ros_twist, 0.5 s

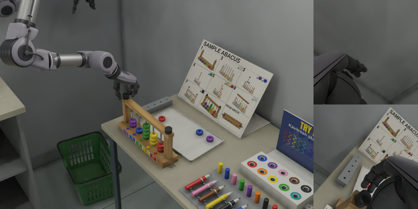R 244 -363 167, -1 -1 -100, 100 -1 -1, 41, tips 15 19 124, 23 75 125, 5 75 125, -11 40 65, -27 38 59. L 425 338 290, 0 0 -100, -100 0 0, 96, tips 15 12 123, 26 -105 124, 5 -106 125, -16 -106 122, -40 -102 103. Base. Camera -489 -1602 1073, 49 68 -55, 81 -59 0

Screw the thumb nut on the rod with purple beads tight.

right_twist: {linear: {x: -0.002, y: -0.001, z: -0.002}, angular: {x: -0.01, y: -0.01, z: 1.95}}
right_gripper: {position: 0.041}
right_thumb: {thumb_x: 0.000, thumb_y: 0.000, thumb_z: 0.000}
right_index: {index_x: 0.000, index_y: 0.000, index_z: 0.000}
right_middle: {middle_x: 0.000, middle_y: 0.000, middle_z: 0.000}
right_ring: {ring_x: 0.000, ring_y: 0.000, ring_z: 0.000}
right_little: {little_x: 0.000, little_y: 0.000, little_z: 0.000}
left_twist: {linear: {x: 0.000, y: 0.000, z: 0.000}, angular: {x: 0.00, y: 0.00, z: 0.00}}
left_gripper: {position: 0.096}
left_thumb: {thumb_x: 0.000, thumb_y: 0.000, thumb_z: 0.000}
left_index: {index_x: 0.000, index_y: 0.000, index_z: 0.000}
left_middle: {middle_x: 0.000, middle_y: 0.000, middle_z: 0.000}
left_ring: {ring_x: 0.000, ring_y: 0.000, ring_z: 0.000}
left_little: {little_x: 0.000, little_y: 0.000, little_z: 0.000}
cmd_vel: {linear: {x: 0.000, y: 0.000}, angular: {z: 0.000}}
